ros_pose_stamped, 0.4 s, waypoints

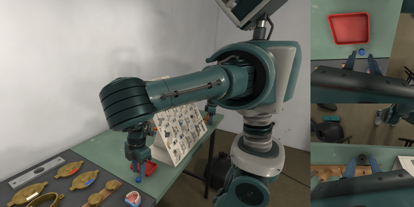R 260 -353 17, 0 -1 -100, -27 96 -1, 38. L 332 314 45, -1 0 -100, -97 26 1, 35. Base. Camera -37 729 510, 54 -78 -32, -82 -57 -1
right_pose: {position: {x: 0.2598, y: -0.3534, z: 0.0175}, orientation: {x: 0.136, y: -0.991, z: 0.003, w: 0.000}}
right_gripper: {position: 0.0378}
left_pose: {position: {x: 0.3324, y: 0.3142, z: 0.0446}, orientation: {x: 0.609, y: -0.793, z: -0.005, w: 0.005}}
left_gripper: {position: 0.0353}
base: {forward: 0.0000, left: 0.0000, turn_left: 0.000}

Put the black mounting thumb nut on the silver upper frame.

right_pose: {position: {x: 0.2598, y: -0.3537, z: 0.0165}, orientation: {x: 0.136, y: -0.991, z: 0.004, w: 0.000}}
right_gripper: {position: 0.0000}
left_pose: {position: {x: 0.3324, y: 0.3142, z: 0.0445}, orientation: {x: 0.609, y: -0.793, z: -0.005, w: 0.005}}
base: {forward: 0.0001, left: -0.0001, turn_left: 0.000}
